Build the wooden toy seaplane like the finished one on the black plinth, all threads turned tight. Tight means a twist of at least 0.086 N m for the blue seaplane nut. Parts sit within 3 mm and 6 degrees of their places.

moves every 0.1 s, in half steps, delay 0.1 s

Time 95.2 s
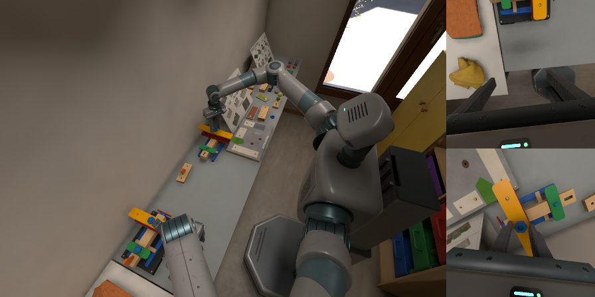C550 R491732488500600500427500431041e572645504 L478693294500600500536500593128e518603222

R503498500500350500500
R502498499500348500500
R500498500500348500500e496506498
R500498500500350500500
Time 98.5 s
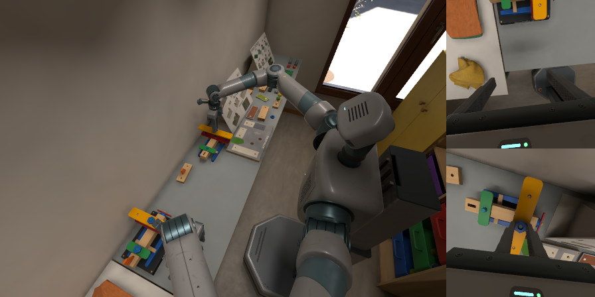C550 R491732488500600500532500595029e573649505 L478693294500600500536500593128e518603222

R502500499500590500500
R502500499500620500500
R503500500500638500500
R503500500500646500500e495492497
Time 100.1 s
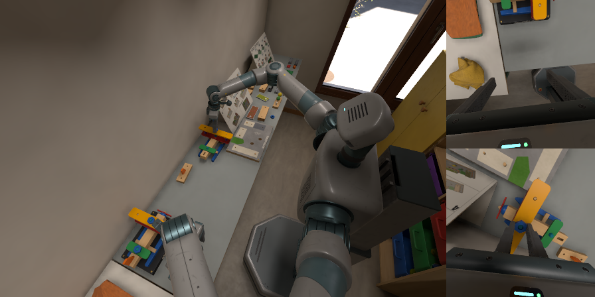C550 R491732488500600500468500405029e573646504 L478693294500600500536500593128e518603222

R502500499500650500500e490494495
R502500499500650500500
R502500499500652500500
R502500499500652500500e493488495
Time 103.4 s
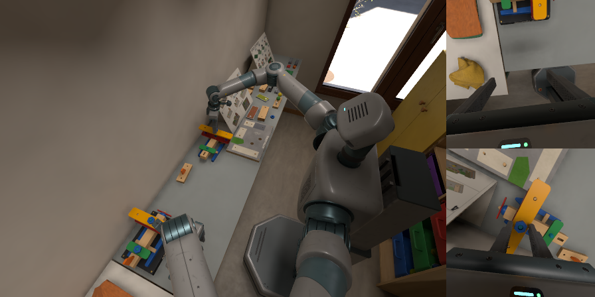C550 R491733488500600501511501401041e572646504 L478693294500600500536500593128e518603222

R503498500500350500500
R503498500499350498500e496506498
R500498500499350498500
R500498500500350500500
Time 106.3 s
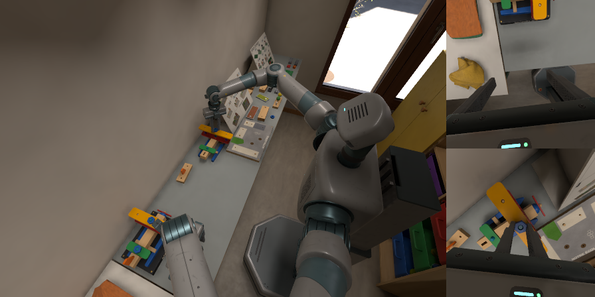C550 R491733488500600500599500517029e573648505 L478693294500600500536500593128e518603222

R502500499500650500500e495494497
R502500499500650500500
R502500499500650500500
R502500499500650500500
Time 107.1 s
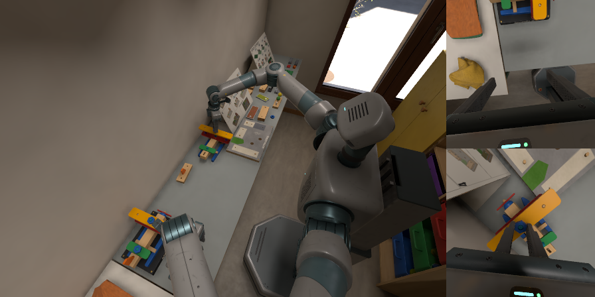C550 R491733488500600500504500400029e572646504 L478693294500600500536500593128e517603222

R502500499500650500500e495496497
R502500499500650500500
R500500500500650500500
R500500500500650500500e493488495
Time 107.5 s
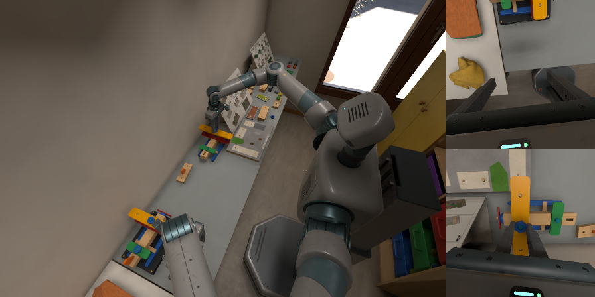C550 R491733488500600500428500431029e572645504 L478693294500600500536500593128e518603222

R501500502500650500500
R503500500500652500500
R503500500500652500500
R503500500500650500500
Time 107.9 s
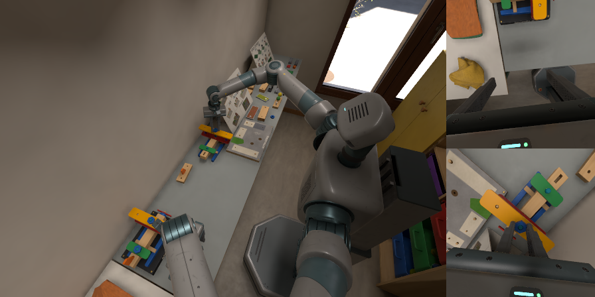C550 R491733488500600500400500508029e572644504 L478693294500600500536500593128e518603222

R503500500500636500500
R503500500500594500500
hold
hold
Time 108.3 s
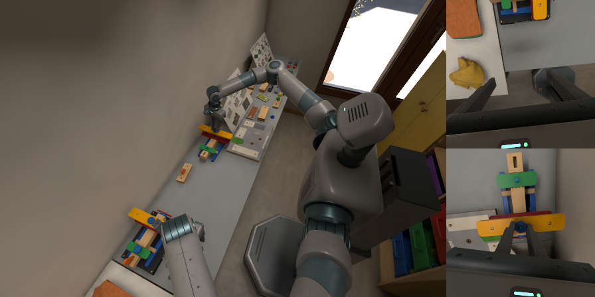C550 R491733488500600500428500570029e572643504 L478693294500600500536500593128e518603222

R503498500500506500500
hold
hold
R503498500500500500512
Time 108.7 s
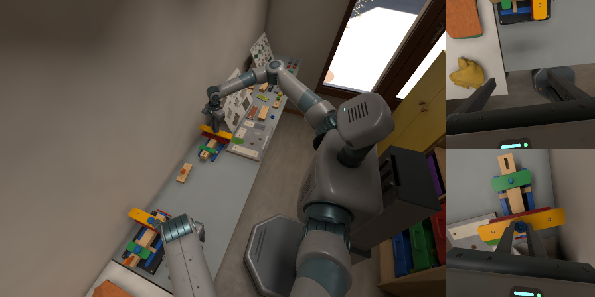C550 R491733488500600500432500573029e572643504 L478693294500600500536500593128e518603222

hold
hold
hold
hold
R500498500500474500500e495498497
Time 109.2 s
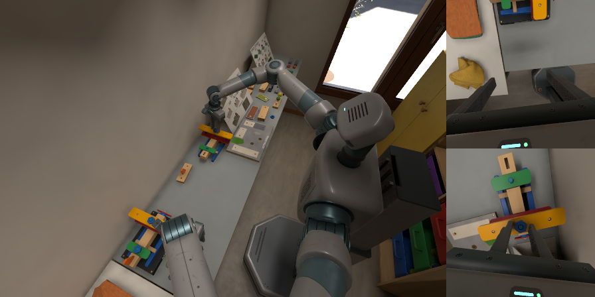C550 R491733488500600500432500573041e572643504 L478693294500600500536500593128e518603222

R502498499500440500500
R502498499500402500500
R502498499500376500500
R503500500500360500500e493508498
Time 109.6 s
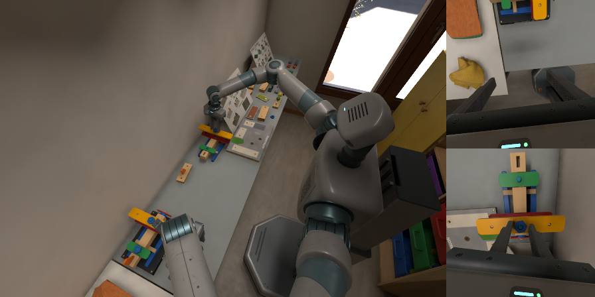C550 R491733488500600500410500545041e572644504 L478693294500600500536500593128e518603222

R503498500500352500500
R503498500500350500500
R502498499500350500500
R502500499500350500500
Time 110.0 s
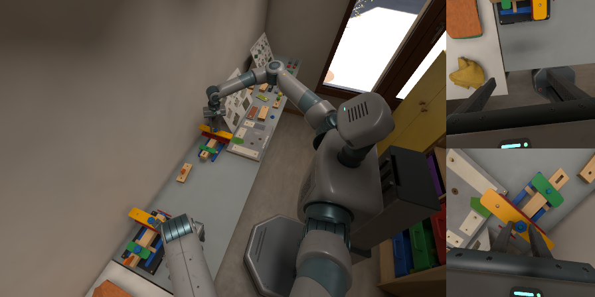C550 R491733488500600500407500464041e572645504 L478693294500600500536500593128e518603222

R502498499500350500500e496506498
R503498500498350501500
R503498500498350501500
R503498500500350500500
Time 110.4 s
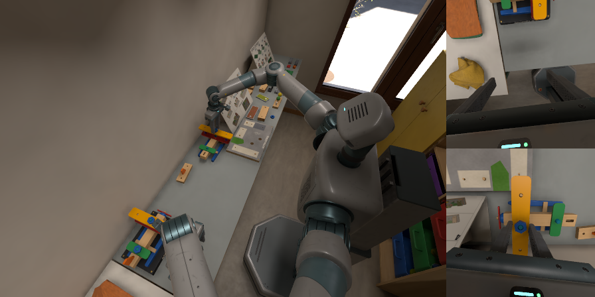C550 R491733488500600500465500406041e572646504 L478693294500600500536500593128e518603222

R500498500500348500500e496506498
R502498499500348500500
R502498499500350500500
R503500500500350500500
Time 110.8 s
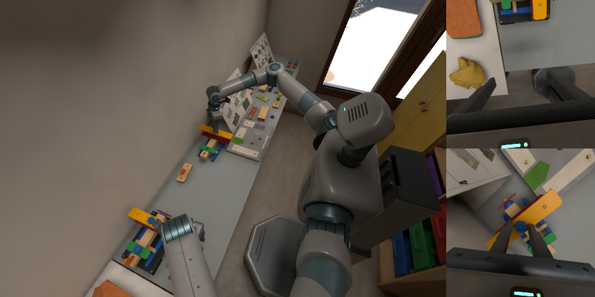C550 R491733488500600500548500412041e572647505 L478693294500600500536500593128e518603222

R503498500500350500500e500506500
R501498502500350500500
R502498499500350500500
R502498499500350500500
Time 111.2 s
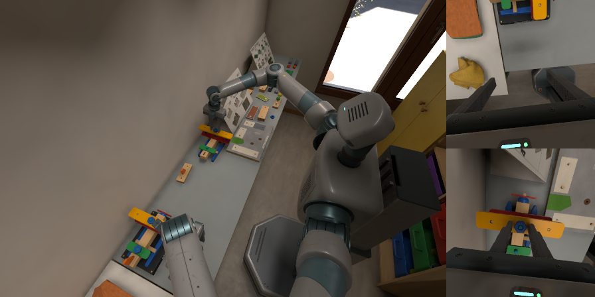C550 R491733488500600500597500478041e573648505 L478693294500600500536500593128e518603222

R502498499500350500500e496504498
R503498500500350500500
R503498500500348500500
R503498500500350500500
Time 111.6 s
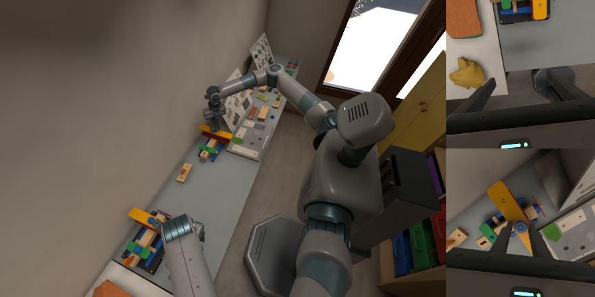C550 R491733488500600500581500558041e573649505 L478693294500600500536500593128e518603222

R502498499500378500500
R503498500500424500500
Re492496496
hold
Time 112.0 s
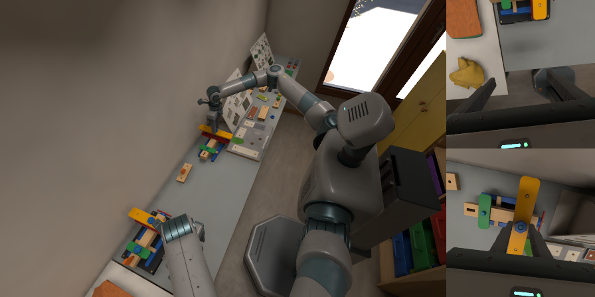C550 R491733488500600500531500595041e573650505 L478693294500600500536500593128e518603222

hold
hold
hold
R500498500500500500460
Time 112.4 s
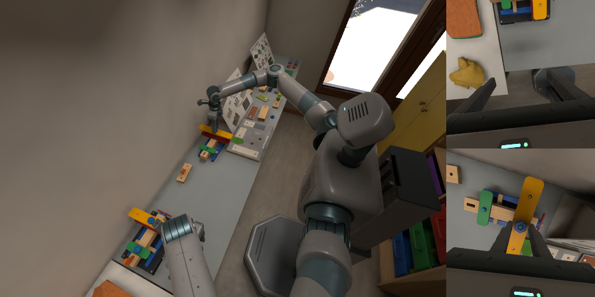C550 R491733488500600500529500596041e573649505 L478693294500600500536500593128e518603222

hold
hold
hold
R502498499500512500500
R502500499500552500500
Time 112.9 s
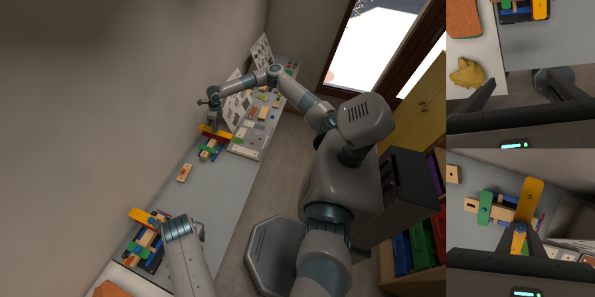C550 R491733488500600500529500596029e573649505 L478693294500600500536500593128e518603222

R502500499500598500500
R502500499500630500500
R502500499500644500500e495494497
R502502499500648500500
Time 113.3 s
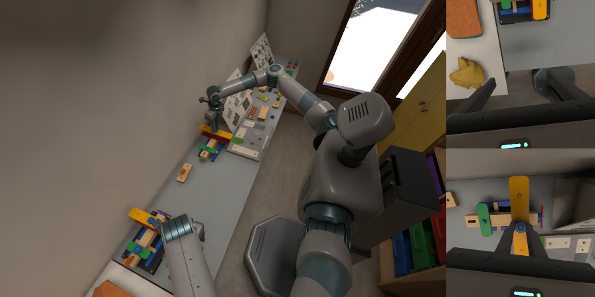C550 R491733488500600500573500568029e573649505 L478693294500600500536500593128e518603222

R502502499500650500500
R502502499500650500500
R502502499500650500500
R502502499500650500500e495496497
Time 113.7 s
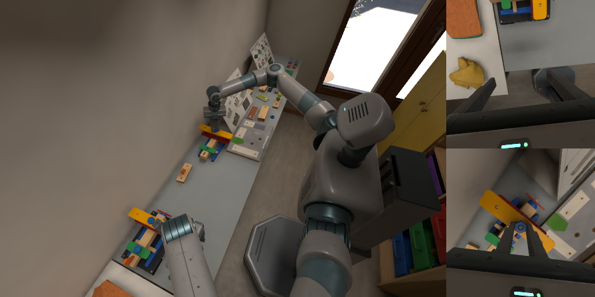C550 R491733488500600500600500490029e573648505 L478693294500600500536500593128e518603222

R502504499500650500500
R502504499500650500500
R502504499500650500500
R502504499500650500500e495494497
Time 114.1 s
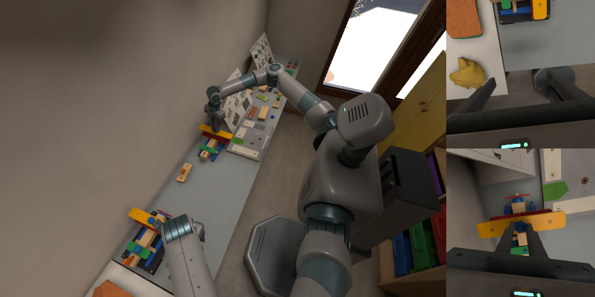C550 R491733488500600500558500419029e573648505 L478693294500600500536500593128e518603222

R502504499500650500500
R502504499500650500500
R502504499500650500500
R502504499500652500500e495496497
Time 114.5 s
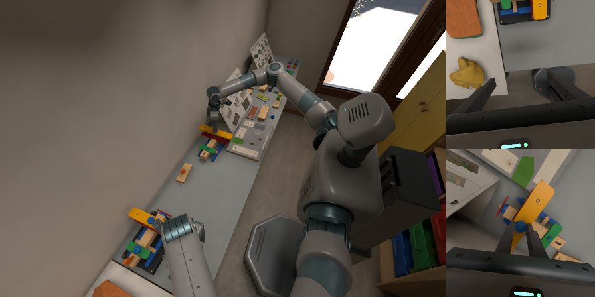C550 R491733488500600500478500403029e572646504 L478693294500600500536500593128e518603222

R502504499500652500500
R502504499500650500500
R502504499500650500500e495496497
R502504499500646500500
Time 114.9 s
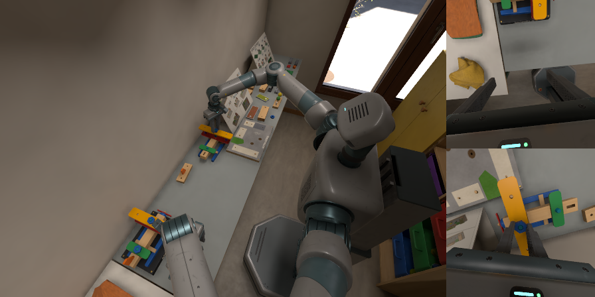C550 R491734488500600500412500453029e572645504 L478693294500600500536500593128e518603222

R502504499500630500500
R502504499500608500500
R502504499500582500500e495496497
R502504499500560500500
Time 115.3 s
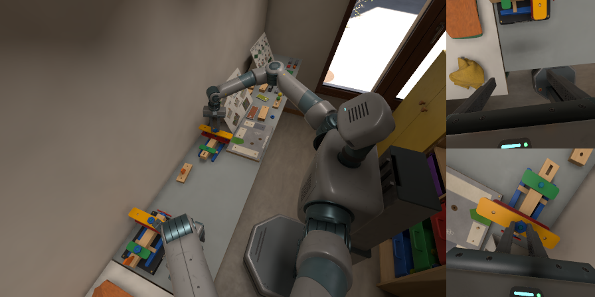C550 R491734488500600500402500522029e572645504 L478693294500600500536500593128e518603222

R502504499500540500500
R502504499500526500500
R502504499500516500500
hold
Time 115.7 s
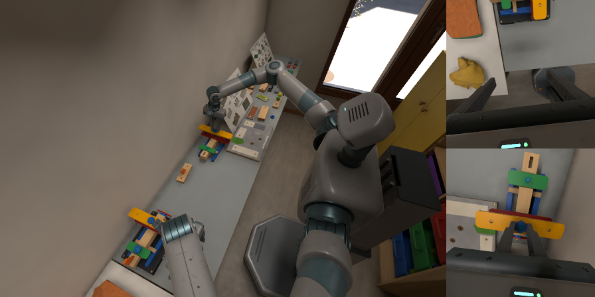C550 R491734488500600500410500543029e572644504 L478693294500600500536500593128e517603222

hold
hold
R502498499500500500500
hold
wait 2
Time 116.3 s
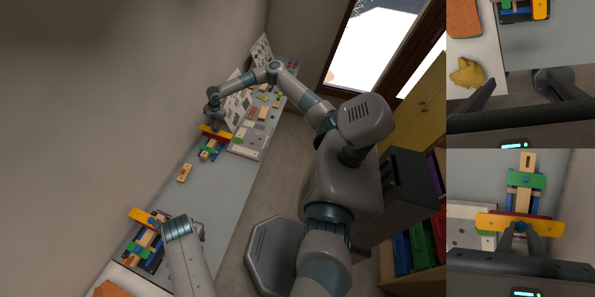C550 R491734488500600500411500545029e572644504 L478693294500600500536500593128e518603222

hold
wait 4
R502498499500500500512
hold
hold
